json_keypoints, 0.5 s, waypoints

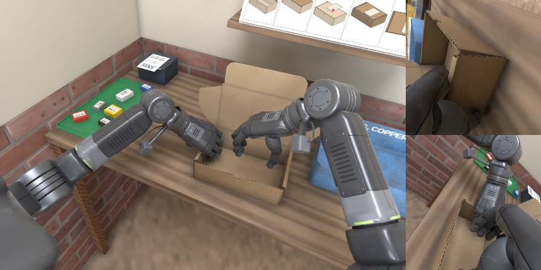R 592 -133 140, 6 0 -100, 13 99 1, 60, tips 15 9 125, 21 84 125, 4 84 126, -12 85 121, -28 87 109. L 676 17 23, 55 1 -83, 14 98 10, 3, tips 16 -45 122, 20 -65 124, 5 -62 124, -12 -60 120, -28 -63 109. Base. Camera 124 -168 614, 69 24 -68, 37 -93 4
{"right": {"points": [585.4, -132.5, 260.0, 587.2, -172.6, 140.0, 597.3, -92.9, 140.4], "thumb": [15.5, 8.7, 124.9], "index": [20.8, 84.1, 125.5], "middle": [3.9, 84.0, 125.6], "ring": [-12.4, 84.9, 121.4], "little": [-27.7, 87.3, 109.4]}, "left": {"points": [610.3, 16.4, 123.0, 678.0, 28.9, 24.0, 674.7, 5.8, 21.6], "thumb": [16.0, -45.1, 122.0], "index": [20.1, -64.8, 124.4], "middle": [4.6, -62.4, 123.7], "ring": [-12.4, -59.6, 120.0], "little": [-27.8, -63.4, 109.4]}, "base": [0.0, 0.0, 0.000]}

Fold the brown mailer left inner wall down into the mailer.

{"right": {"points": [585.7, -132.3, 259.8, 587.4, -172.4, 139.8, 597.6, -93.0, 140.1], "thumb": [15.4, 9.0, 124.9], "index": [21.5, 84.0, 125.5], "middle": [3.9, 83.9, 126.0], "ring": [-12.5, 85.9, 121.4], "little": [-27.8, 87.3, 109.4]}, "left": {"points": [609.9, 9.7, 123.5, 676.7, 26.1, 24.1, 675.0, -3.1, 22.5], "thumb": [15.7, -41.8, 122.1], "index": [20.1, -68.3, 124.4], "middle": [4.4, -65.9, 123.8], "ring": [-12.6, -63.2, 120.3], "little": [-27.8, -67.1, 109.4]}, "base": [0.1, -0.2, -0.001]}
